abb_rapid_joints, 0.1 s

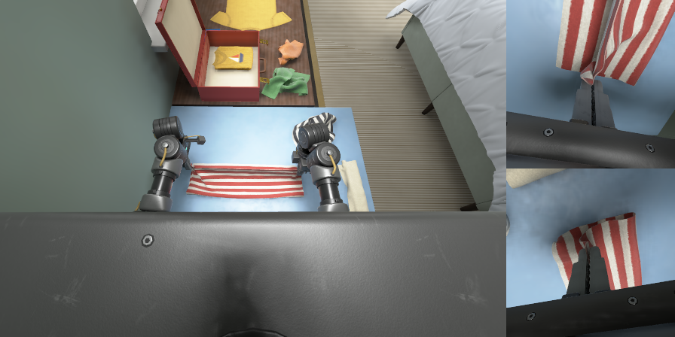R joints 8 -6 -1 89 -14 -107 -73, 427 -183 868, -16 2 -99, -99 0 16, 2. L joints 12 2 -6 86 18 -107 77, 452 257 870, -16 -3 -99, -99 1 16, 2. Torso joints 945. Base. Head 0 66. Camera 109 0 1618, 41 0 -91, 0 -100 0
T_ROB_R: MoveAbsJ [8.2,-6.3,-1.5,89.1,-14.3,-107.4,-72.8], vmax, fine, tool0;
T_ROB_R: g_MoveTo 2.0;
T_ROB_L: MoveAbsJ [11.8,1.6,-5.6,85.7,18.0,-107.3,76.8], vmax, fine, tool0;
T_ROB_L: g_MoveTo 1.6;
Set_torso [945.2];
Set_base [0.0,0.0,0.0];
Set_head [-0.1,66.1];

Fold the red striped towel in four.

T_ROB_R: MoveAbsJ [13.4,-5.9,-1.4,78.8,-13.8,-106.5,-72.8], vmax, fine, tool0;
T_ROB_R: g_MoveTo 0.0;
T_ROB_L: MoveAbsJ [17.3,1.0,-5.8,74.2,17.3,-105.6,77.0], vmax, fine, tool0;
T_ROB_L: g_MoveTo 0.0;
